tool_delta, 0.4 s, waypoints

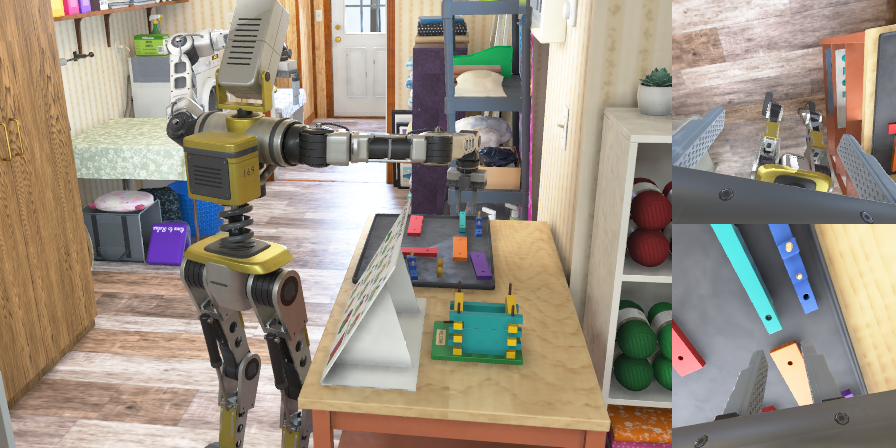R 370 701 2069, 0 100 -1, 93 0 -36, 34. L -185 394 2276, 0 100 0, 85 0 -52, 110. Base. Camera 797, -1 34 94, 100 3 0

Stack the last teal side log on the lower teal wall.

R598473507500501477500 L500500499 B500500500
